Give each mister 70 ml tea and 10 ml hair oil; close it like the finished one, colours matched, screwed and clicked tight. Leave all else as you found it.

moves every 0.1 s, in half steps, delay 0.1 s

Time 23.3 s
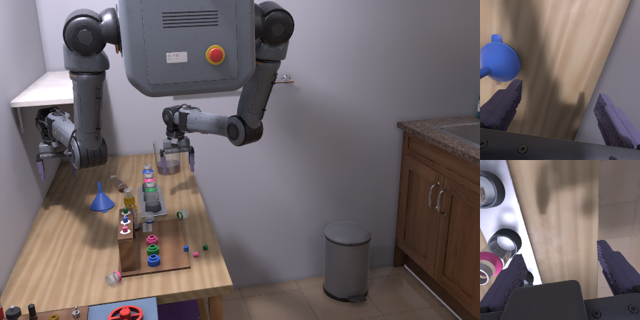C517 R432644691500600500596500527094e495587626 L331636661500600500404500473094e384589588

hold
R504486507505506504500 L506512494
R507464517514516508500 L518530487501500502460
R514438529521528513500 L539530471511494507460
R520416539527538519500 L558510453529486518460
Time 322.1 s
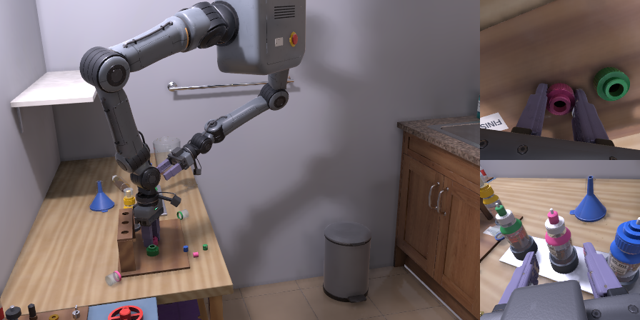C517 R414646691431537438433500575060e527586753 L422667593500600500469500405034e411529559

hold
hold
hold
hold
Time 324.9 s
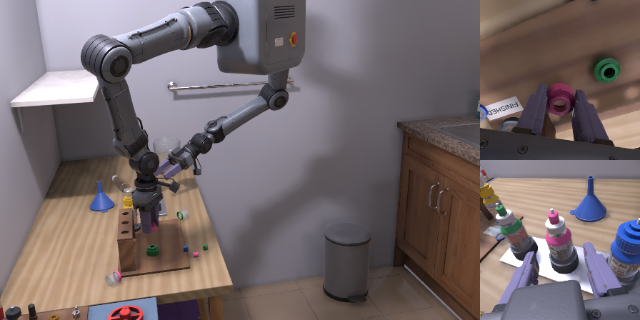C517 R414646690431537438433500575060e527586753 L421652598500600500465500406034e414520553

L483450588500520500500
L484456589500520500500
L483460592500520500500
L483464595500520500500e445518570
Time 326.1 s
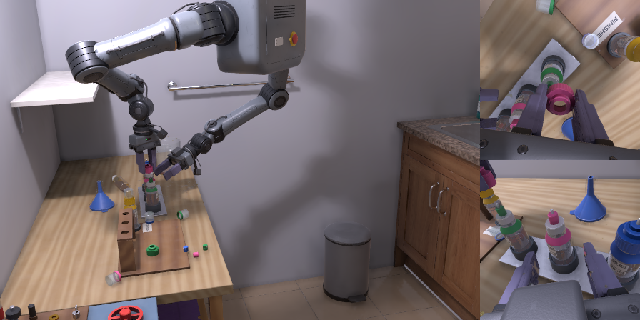C517 R414646691431537438434500575060e527585753 L409628660500600500426500433034e388527599

L482492598500520500500e485500596
L483500592500520500500e492502587
L488514564501514502500
L494524531503508501500
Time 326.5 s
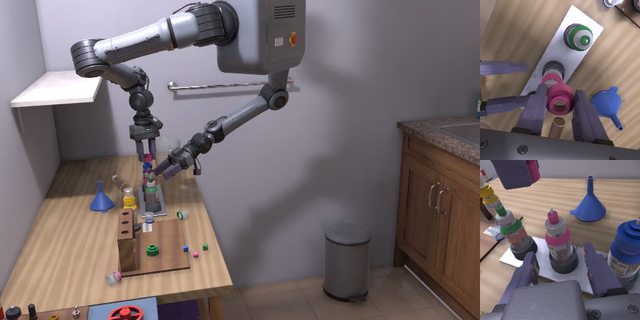C517 R414646691431537438434500575060e527586753 L406627681500600500416500445034e386528618

L499520507
L498508501500500500500
L498500501
hold
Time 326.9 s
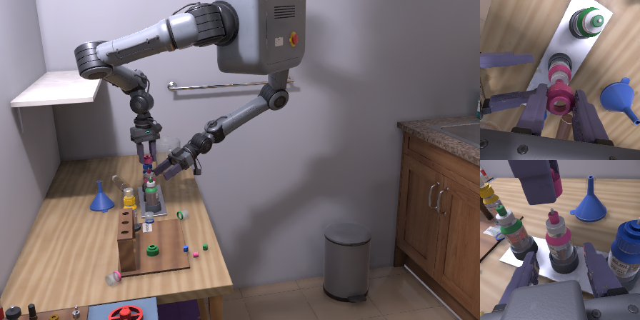C517 R414646690431537438433500575060e527586753 L405630683500600500415500447034e387530619

hold
hold
hold
hold
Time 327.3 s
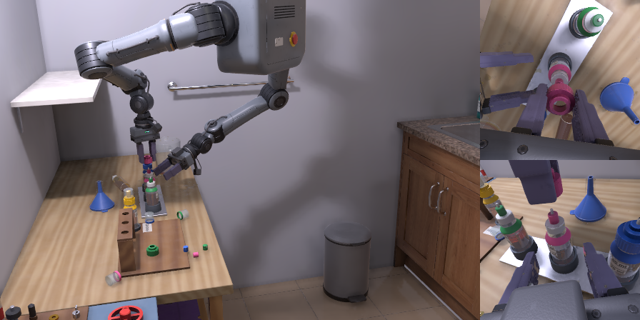C517 R414646691431537438433500575060e527586753 L405630683500600500415500447034e387530619

hold
hold
hold
hold
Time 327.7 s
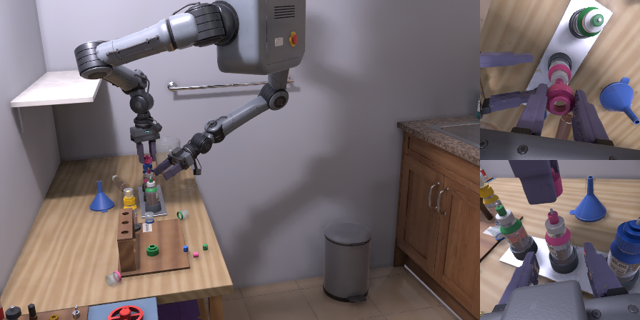C517 R414646691431537438433500575060e527586753 L405630683500600500415500447034e387530619

hold
hold
R486516487 L502508499500482500500
R473530476 L502514499500464500500
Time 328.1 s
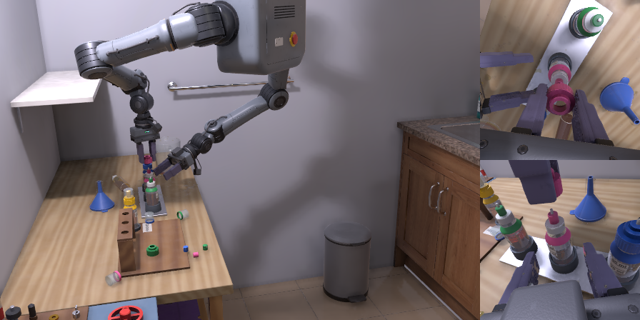C517 R414646691431537438433500575060e527586753 L405630683500600500415500447034e387530619

R465530467 L499520498500456500500
R463526468 L500524500500454500500
R464522470 L501530502500458500500
R469516474 L500532500500466500500e506518503
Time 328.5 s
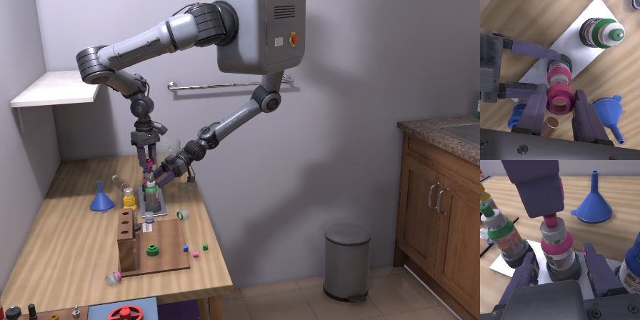C517 R406653683431537438433500575060e515587743 L406635683500600500439500421034e388535619

R484510484 L500530500500476500500e504514500
L500526500500484500500e505512504
L503520501
R500500500500500500460 L500518500
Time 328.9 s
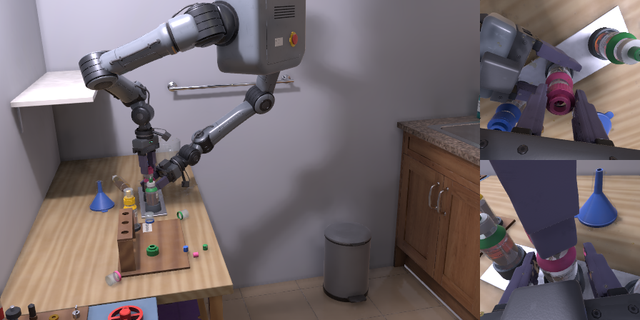C517 R403655681431537438433500575060e512586741 L405641683500600500453500412034e389538620

R500500500500500500460
R500498500500500500460
hold
R500500500
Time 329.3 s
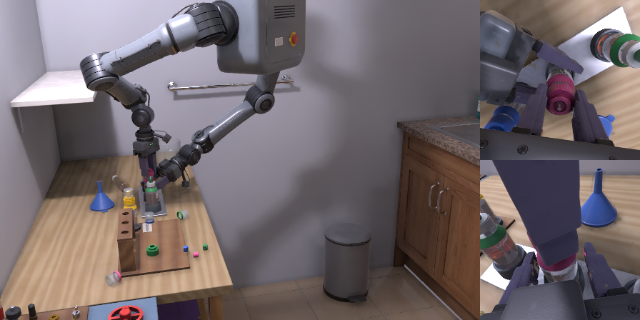C517 R403655681431537438433500575053e512586741 L405642683500600500453500412034e390539620

R500500500500500500460
R499500503500500500490
R499500503500500500490
R499500503500500500490 L500506500501504502500
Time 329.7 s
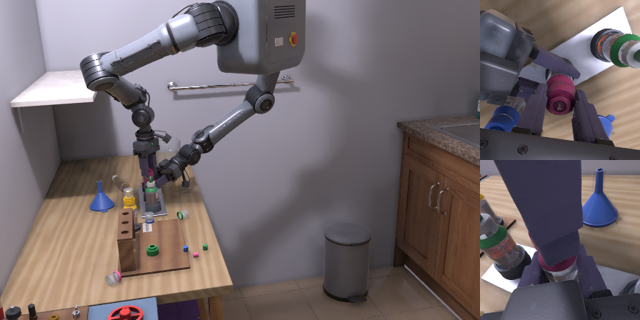C517 R403655680431537438433500574040e512586741 L405642683500600500453500412034e390539620

L500506500501522502500
L500506500500546500500
L500506500500570500500
L502506499501586502500e494482510
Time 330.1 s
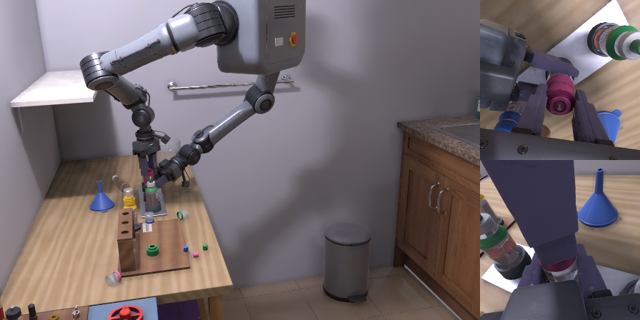C517 R403655680431537438433501574040e512586741 L405642683500600500438500421034e389538620

L502506499503600501500
L500506500502608499500
R499500503500500500500 L500506500500612500500e493476520
L502506499501612502500
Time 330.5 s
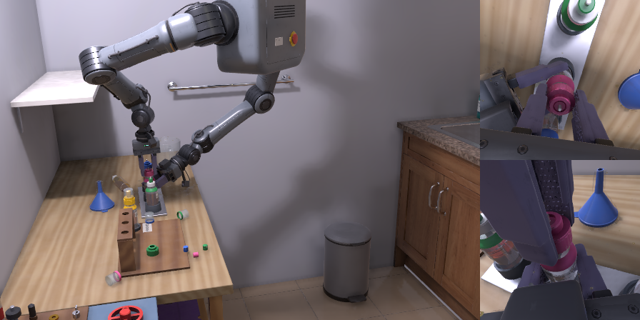C517 R403655680431537438433500574040e512586741 L405642683500600500400500492034e387532624

L502506499502612499500e495476519
L502506499502614499500
L503506501500612500500e496470525
L502506499500612500500e498482517
